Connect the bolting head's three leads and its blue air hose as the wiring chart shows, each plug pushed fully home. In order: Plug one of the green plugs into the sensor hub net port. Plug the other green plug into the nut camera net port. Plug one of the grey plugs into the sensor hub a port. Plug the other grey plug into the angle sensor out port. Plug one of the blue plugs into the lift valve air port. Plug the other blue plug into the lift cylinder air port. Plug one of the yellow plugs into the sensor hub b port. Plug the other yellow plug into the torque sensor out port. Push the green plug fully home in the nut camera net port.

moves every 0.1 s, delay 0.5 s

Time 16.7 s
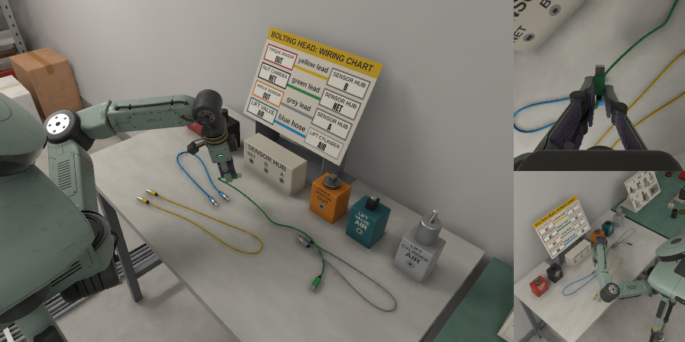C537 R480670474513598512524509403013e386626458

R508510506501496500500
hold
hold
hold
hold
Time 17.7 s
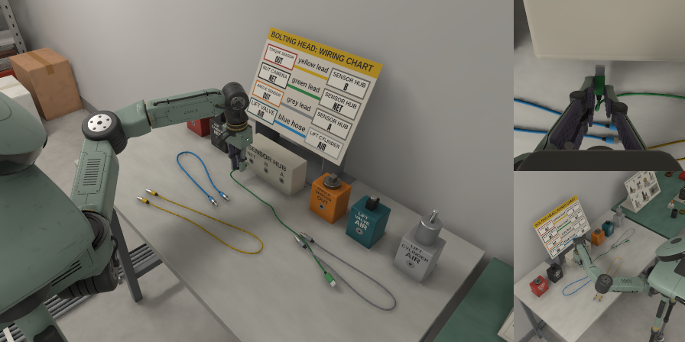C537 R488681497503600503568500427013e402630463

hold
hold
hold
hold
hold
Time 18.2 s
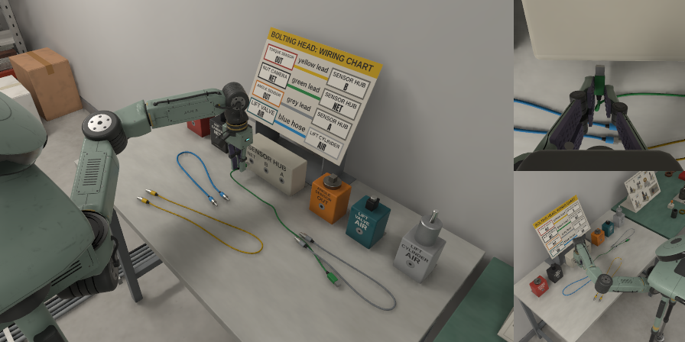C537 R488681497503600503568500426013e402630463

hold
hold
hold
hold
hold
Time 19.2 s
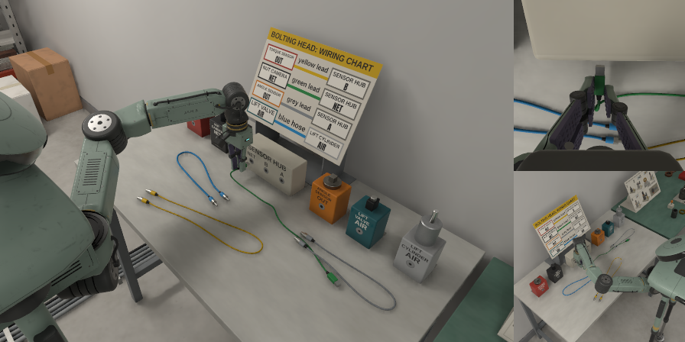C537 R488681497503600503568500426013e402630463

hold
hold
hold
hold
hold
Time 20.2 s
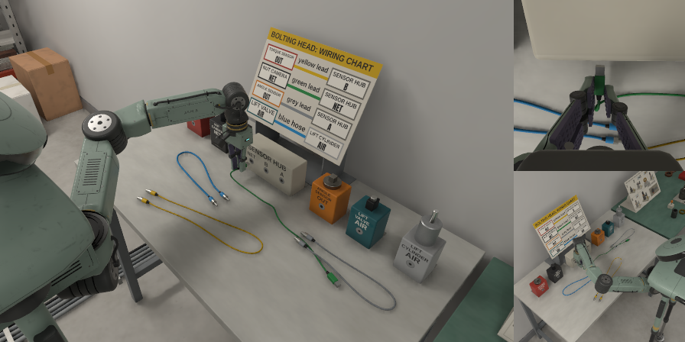C537 R488681497503600503568500426013e402630463

hold
hold
hold
hold
hold
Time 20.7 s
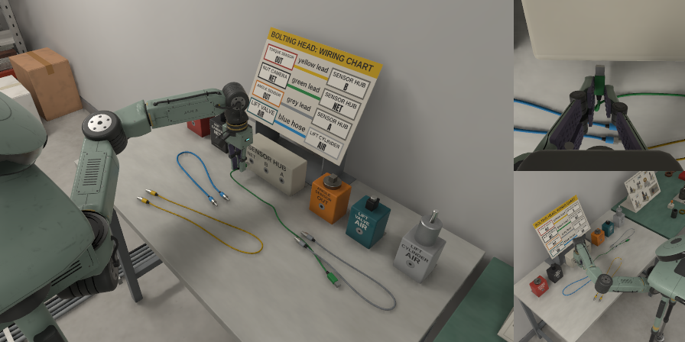C537 R488681497503600503568500426013e402630463

hold
hold
hold
hold
hold
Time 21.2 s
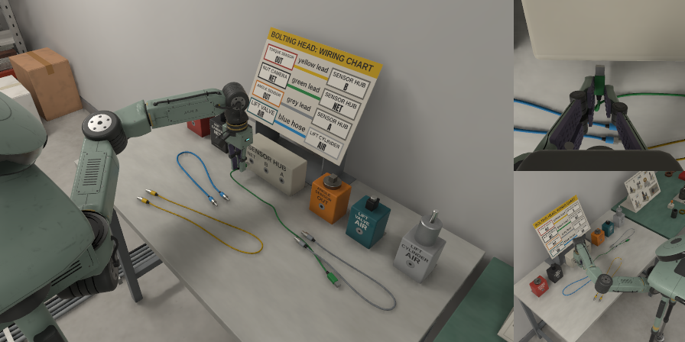C537 R488681497503600503568500426013e402630463

R501500501500499500500
R502500503
R503499505500498500500
R503499505501498500500
R502500504
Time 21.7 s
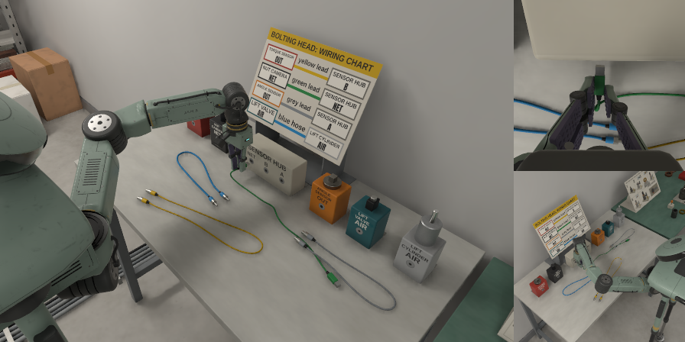C537 R488681497503600503568500426013e402630463

R502500502
R502500502
R502500502
R502500502
R503500503
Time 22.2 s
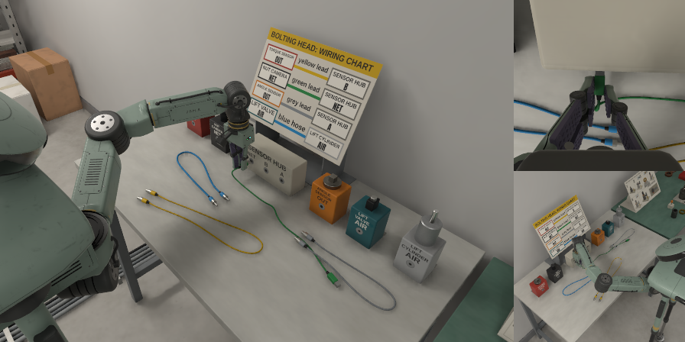C537 R489681499503600503570500428013e404630463

R503500503
R504500503
R504500504
R505500505
R505500505
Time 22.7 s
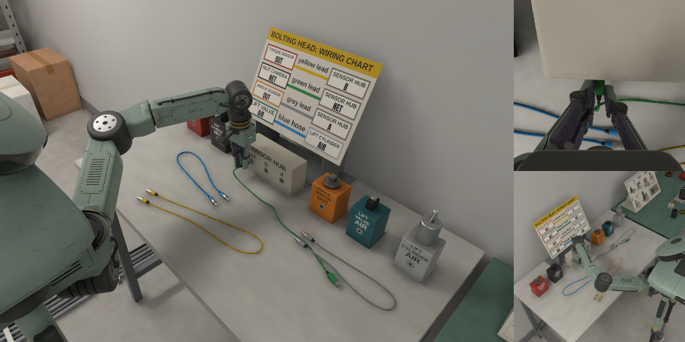C537 R490681500503600504570500428013e405631464

R506500505
R506500506
R507500507
R505500505
hold
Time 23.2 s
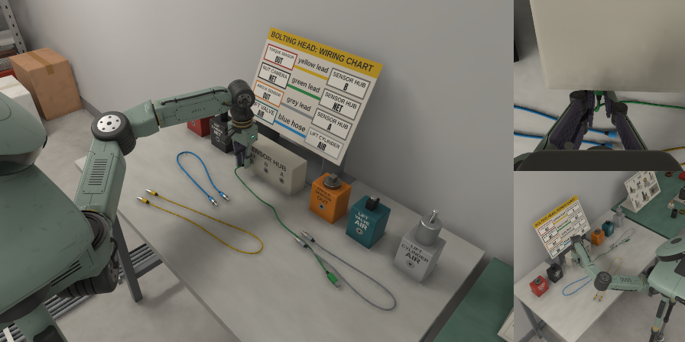C537 R491681501502600503569500428013e408631464

R504500504
R502500502e498497499
R501500501e498496499
R500500501
hold
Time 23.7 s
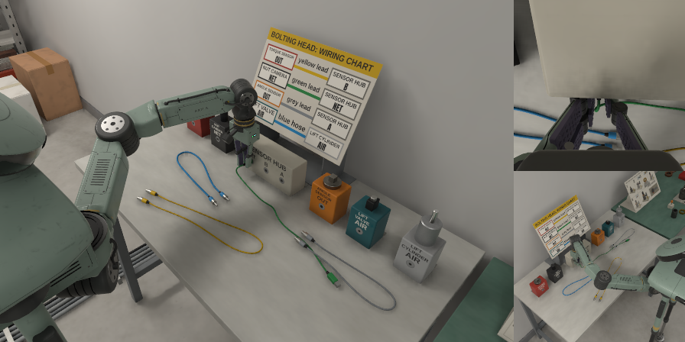C537 R492681502502600502570500428013e410632464

hold
R500500500500500500500
hold
hold
hold
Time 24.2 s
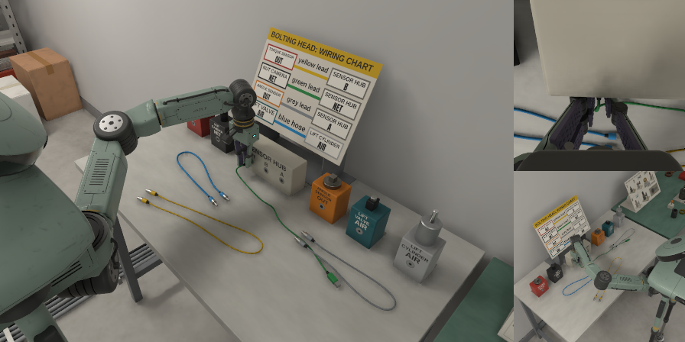C537 R492681502503600503570500428013e408631464

R500500500500500500510
R500500500500500500508
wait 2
R499499500
R497490497500501500500
R495480492501502500500
R499475480504508497500
R506477465507515494500
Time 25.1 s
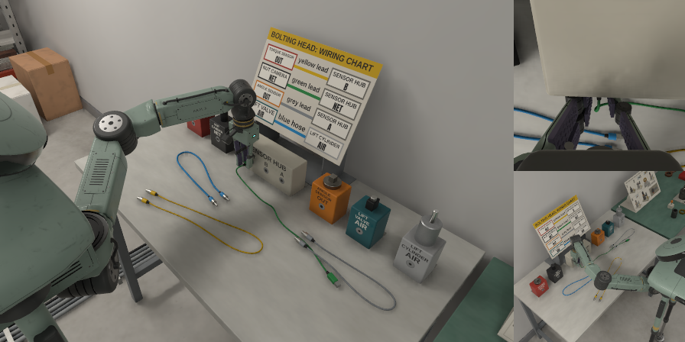C537 R492681502503600503570500428021e408631464

R513480454510520493500e479501498
R518482449513523492500e484503499
R522486447513524493500e491501499
R524488445512526495500e504509504
R526491446510526497500
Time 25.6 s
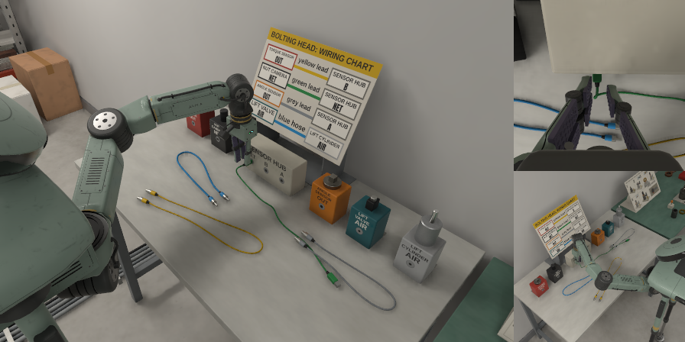C537 R491674497505600506565501424021e405628462

R528494447509526499500
R530497448507526501500e528495501
R532499448505526502500e534494499
R532501449504526503500e539496498
R531503449504527504500e542498497
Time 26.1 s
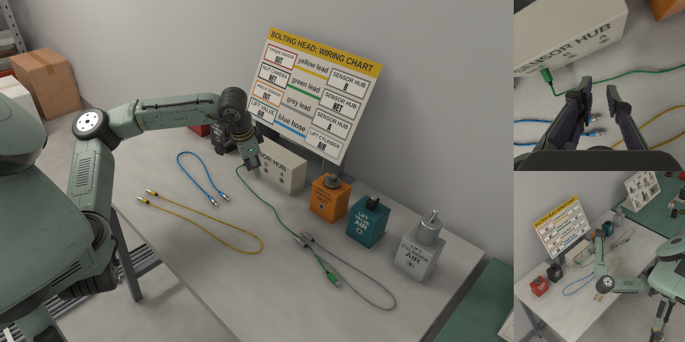C537 R502664466526594523523517404021e401629463

R531506448503527505500e545500495
R530509449502526505500e546502492
R530511448501526506500e548504490
R528513449500526506500e548506487
R526514452500525506500e545508486
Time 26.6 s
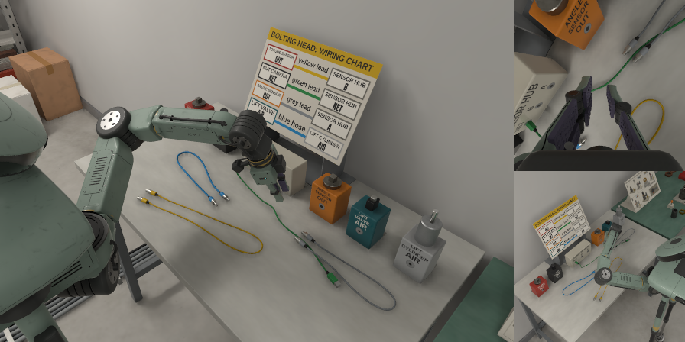C537 R519663437534592519474529408021e420626462

R523514457499522505500e541509485
R518511465499517504500
R512508476499512502500
R506504488499506501500
R502501497
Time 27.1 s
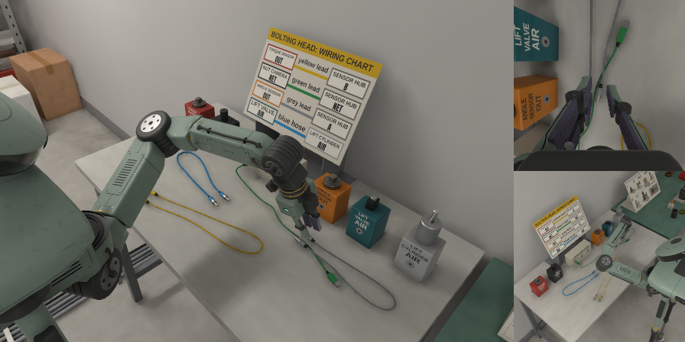C537 R534668411530595507434526430021e442628457

hold
hold
R502507502500501504500
R505514504499501508500
R507520506498500512500
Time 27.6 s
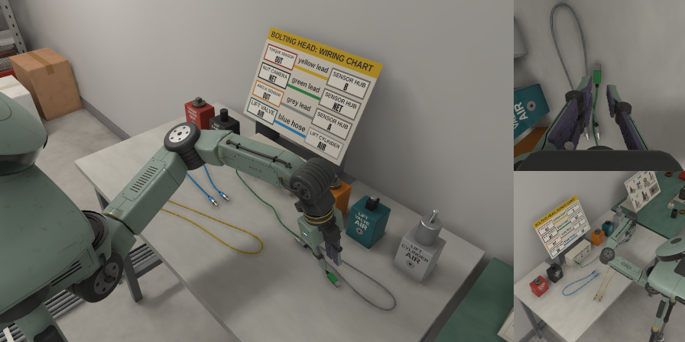C537 R542674395524597499415520452021e457631450

R507523507499500514500
R506524505499500511500e517509490
R503523503499500506500e508508496
R501518502500500502500
R500514500
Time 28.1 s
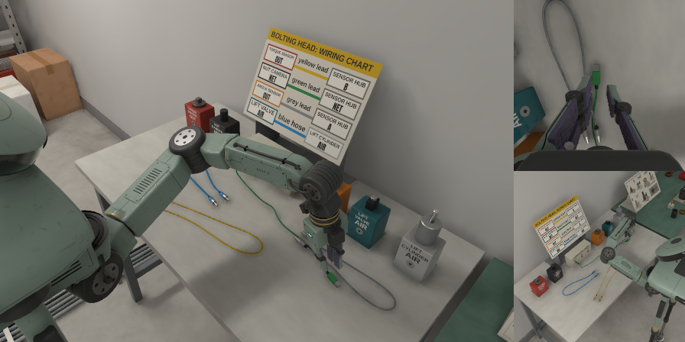C537 R544678396516599497413513452021e460633449

R500508499
R500503500
hold
hold
hold
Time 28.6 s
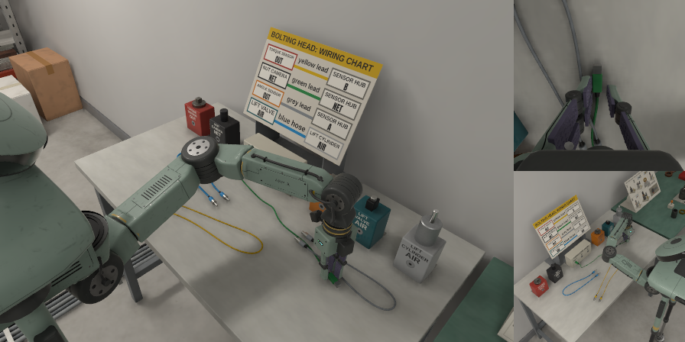C537 R546690398501600496412499452021e467639446

hold
hold
hold
hold
hold
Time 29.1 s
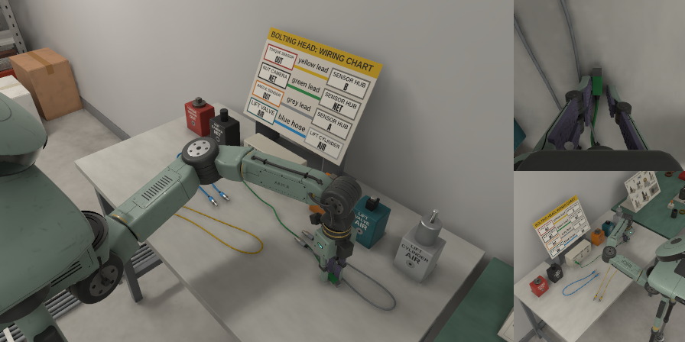C537 R546691398502600496412500452021e467640446

hold
hold
hold
hold
hold
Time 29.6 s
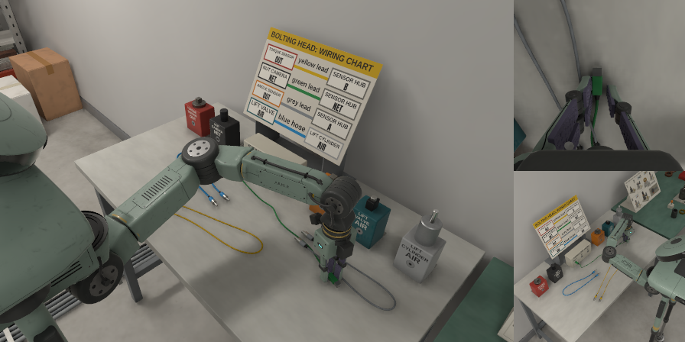C537 R546691398502600496412500452021e467640446

hold
hold
hold
hold
R500501500500500500479
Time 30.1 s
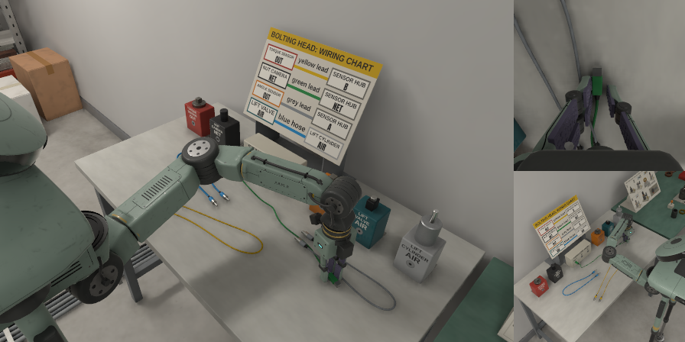C537 R546691398502600496412500452021e467640446

hold
hold
hold
hold
hold
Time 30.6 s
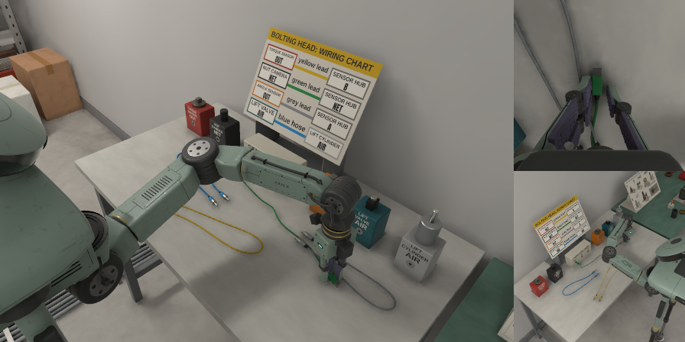C537 R546691398502600496412500452021e467640446

R500499500
R500489500500498500500
R499476500500495500500
R492462501500490498500e491478500
R483455504501485494500e477471507
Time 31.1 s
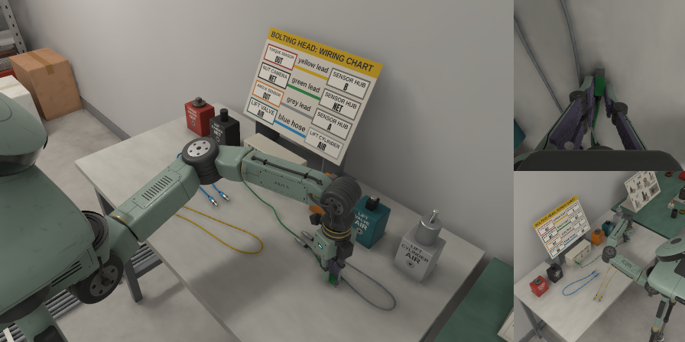C537 R546691398502600496412500452013e467640446

R466464507503482488500e455474520
R450480512504480482500e437488532
R447490523503480482500e434506534
R451492535502481485500
R460493546502482491500
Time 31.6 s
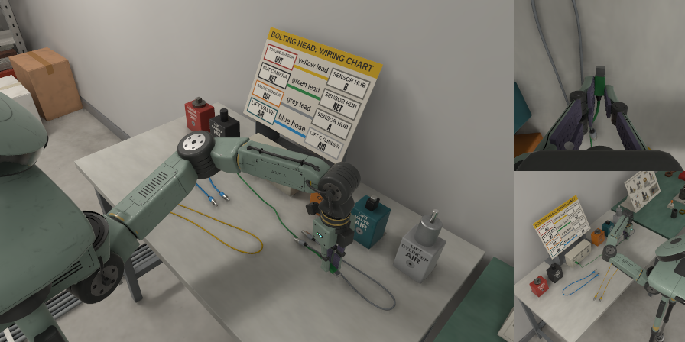C537 R543678398505600497418502442013e465634446

R469493553501483495500
R476494557501485498500e453506507
R480494562501485500500e459503503
R481493562501485500500e464503501
R480494560502486500500e468504500
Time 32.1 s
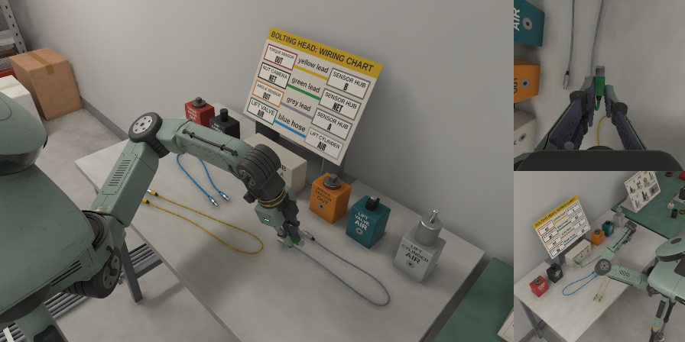C537 R518669411534594510449527418013e433630461

R478496559501486500500e468499497
R475497559501484500500e467494494
R472497556501483499500e469498494
R470499555501483499500e472503495
R466501554500483499500e472504494
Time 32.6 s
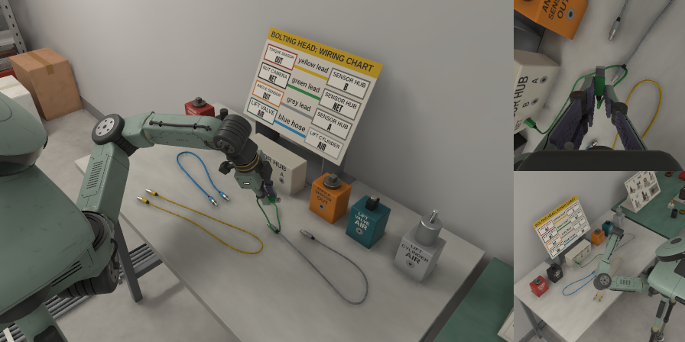C537 R505665447532592522478530407013e405634465

R464502551499483498500e474506494
R463503550497482499500e477505494
R463506551495482500500e484506496
R464509550492482501500e490507498
R463511549489482502500e496506500
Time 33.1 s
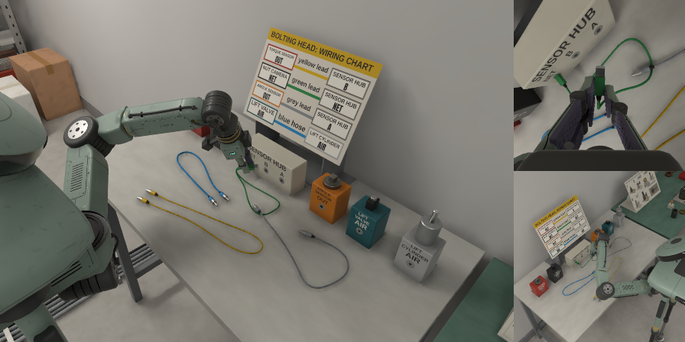C537 R489664478525592531508530405013e387634462

R463513549486483503500e507504504
R464516548484483504500e516504507
R472519544486483505500e526504510
R480522541488484505500e533504511
R494521530493487504500
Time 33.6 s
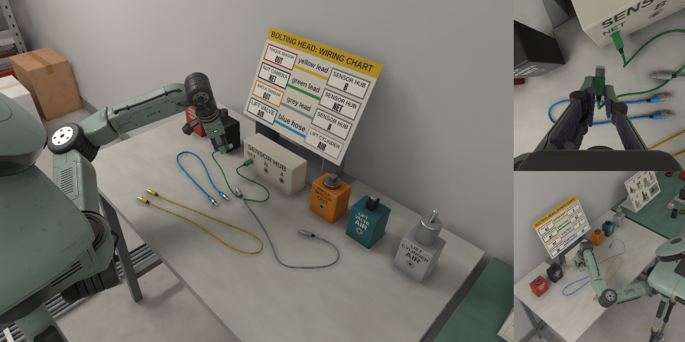C537 R469668506515596525540517410013e380638460

R506518518498491502500
R508510508501495501500
R505503502
hold
hold
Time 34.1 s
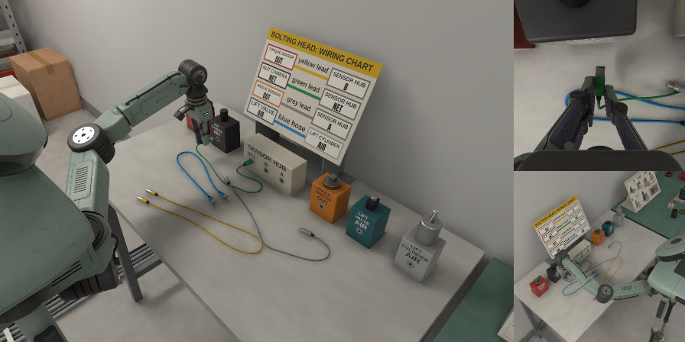C537 R455677528504600503563499422013e390640464

R500500500
hold
hold
hold
hold
